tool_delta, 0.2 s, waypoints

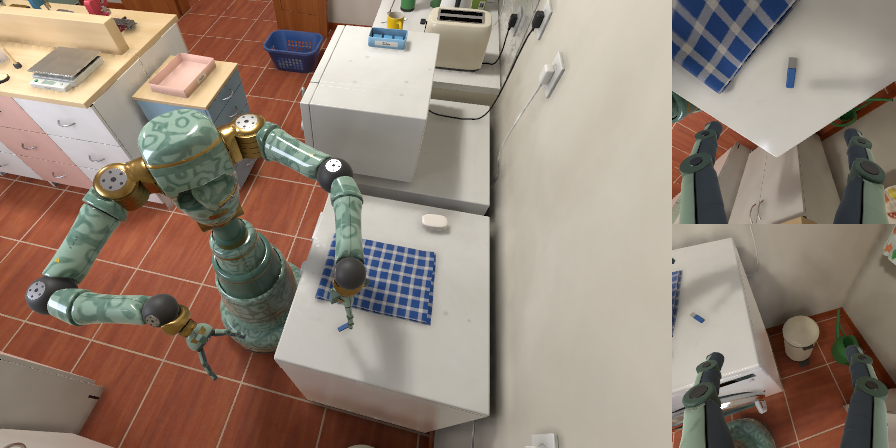R -262 767 176, 69 62 -38, -48 0 -87, 83, tips 0 -50 96, 0 49 97. L -14 802 293, -13 99 -6, 46 0 -89, 83, tips 0 50 96, 0 -49 97. Camera 1784, -3 83 56, 100 3 0

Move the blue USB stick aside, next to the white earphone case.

R490500508i500500500 L502499513
